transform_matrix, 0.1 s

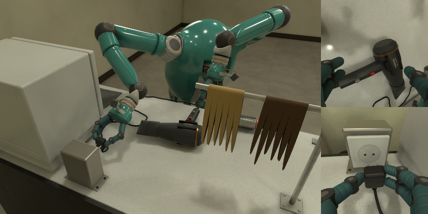R 460 -647 77, 54 -73 -42, -78 -62 8, 29, tips 0 -23 145, 12 24 146, -12 23 146. L 468 -239 146, 24 -34 -91, 45 -79 42, 100, tips 0 59 146, 12 -59 146, -12 -58 147. Camera 1127 -672 632, -79 29 -55, 35 94 -1
right matrix: 0.322 -0.780 0.536 0.460 -0.283 -0.620 -0.732 -0.647 0.904 0.084 -0.420 0.077; gripper: 0.029; thumb: 0.000 -0.023 0.145; index: 0.012 0.024 0.146; middle: -0.012 0.023 0.146
left matrix: 0.861 0.447 0.245 0.468 0.508 -0.790 -0.343 -0.239 0.040 0.419 -0.907 0.146; gripper: 0.100; thumb: 0.000 0.059 0.146; index: 0.012 -0.059 0.146; middle: -0.012 -0.058 0.147

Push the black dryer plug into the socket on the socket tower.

right matrix: 0.321 -0.781 0.536 0.462 -0.283 -0.619 -0.732 -0.649 0.904 0.083 -0.419 0.078; gripper: 0.015; thumb: 0.000 0.011 0.127; index: 0.012 -0.003 0.135; middle: -0.012 -0.004 0.135
left index: 0.012 -0.058 0.146; middle: -0.012 -0.059 0.146
